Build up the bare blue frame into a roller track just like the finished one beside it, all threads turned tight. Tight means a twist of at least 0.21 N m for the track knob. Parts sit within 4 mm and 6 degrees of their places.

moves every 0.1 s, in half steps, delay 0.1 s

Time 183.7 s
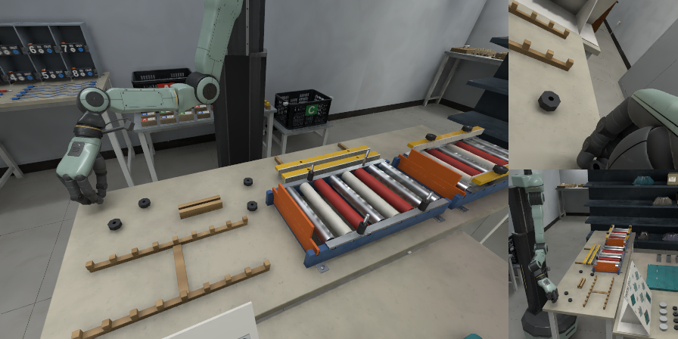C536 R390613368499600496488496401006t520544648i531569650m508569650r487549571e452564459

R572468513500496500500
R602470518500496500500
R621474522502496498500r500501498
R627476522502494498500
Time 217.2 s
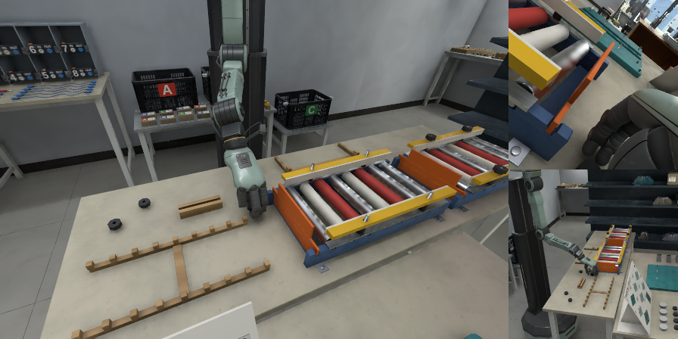C536 R500618368502600496539496408041t519526648i531586650m508586650r487549579e479543480

Rt500504500i500495500m500494499
Rm500495500
Rt500504500i500495500m500496500
Rt500503500i500495500m500496500
Rt500503500i500495500m500495500
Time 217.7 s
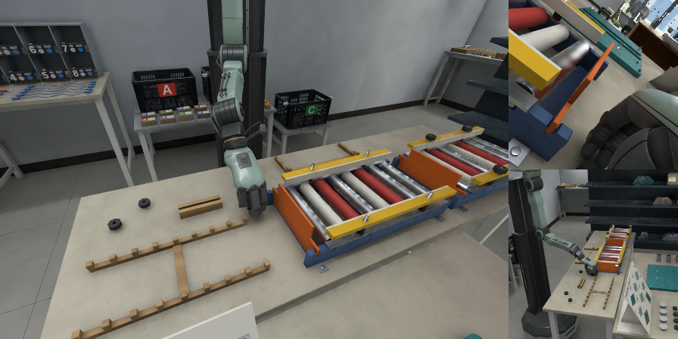C536 R500618368502600496539496408032t519530648i531581650m508581650r487549579e479543480

Rt500503500i500495500
Rt500503500i500495500m500496500
Rt500499500i500495500m500501500
Rt500505499i499498499m500498499
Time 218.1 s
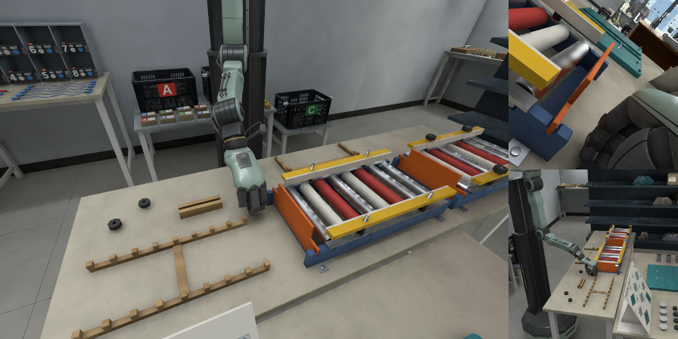C536 R500618368502600496539496408026t520531649i531576650m508577650r487549579e479543480

Rt501511497i499497498m499496498r500500497
Rt501512497
R500498500t501510498i499496499r500500496
R500492500i499495499m500495498r500500497
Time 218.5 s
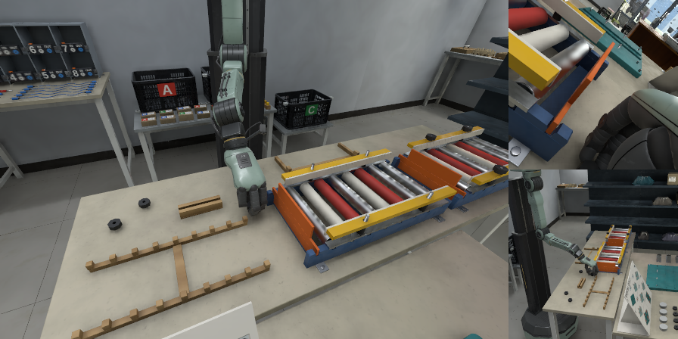C536 R500618368502600496539496408024t519533648i531575650m508576649r487549577e479543480

R500486500r500500497
R500480500r500500497
R502472500m500495499r500500497
R511450491500498500500r500501497
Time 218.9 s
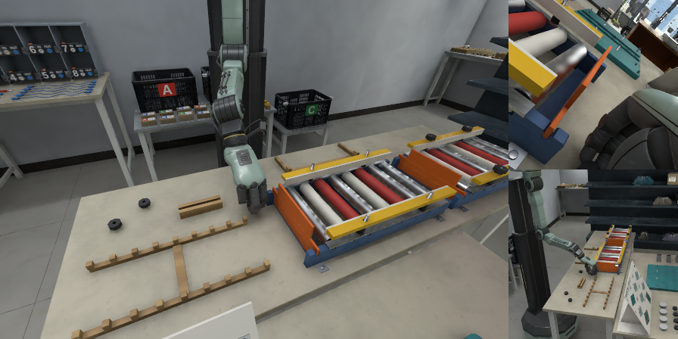C536 R500615368502600496539496408023t519533648i530575650m508576649r487549573e479543480

R524428480500496500500r500501497
R547414463500494498500t501511498r500501497
R570414451500492498500i499495499m500495498
R589426445500488500500t501513497i499494498m500494497r499501498
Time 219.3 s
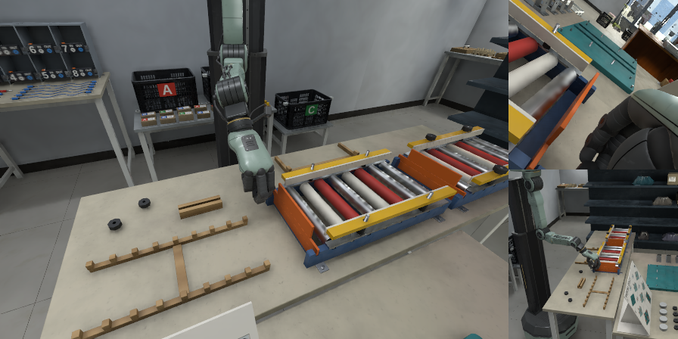C536 R506600363502600495542495409023t519533648i530575650m508576650r487550569e480543477

R601442446500488500500r499502499
R612458449500488500500t501513497
R618470450500486500500t501514496i499494498
R620480452500486498500
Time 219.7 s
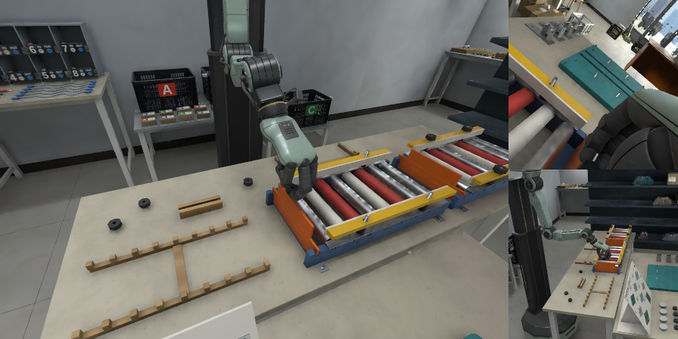C536 R527587352502600496549495413023t519533648i530575649m508576649r486552568e485540461

R620488456500486498500m500493498
R614496459500486500500
R601502462500488500500
R572512473500492498500
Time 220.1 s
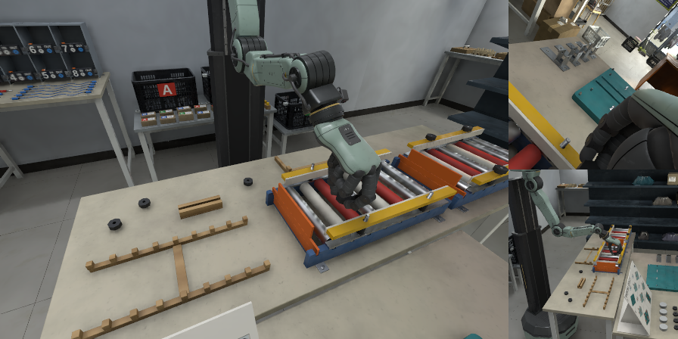C536 R554584342502600497558496419023t519534648i530575650m509576650r486552568e497533444

R541520486498494498500
R516516494
R502506498
R498502500500500498500
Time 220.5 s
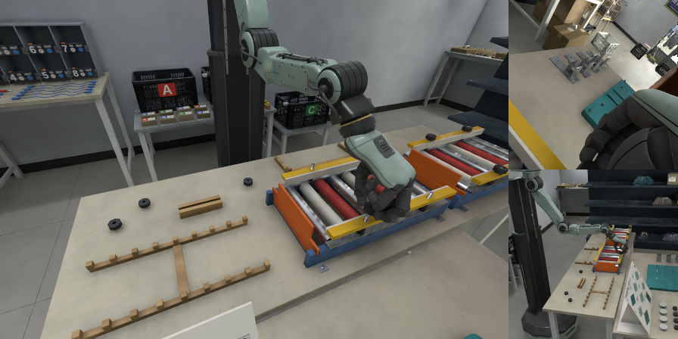C536 R565587338502600497562496422023t519534648i530575649m509576650r486552568e503529437

hold
hold
R498502500
R498504502498502502500
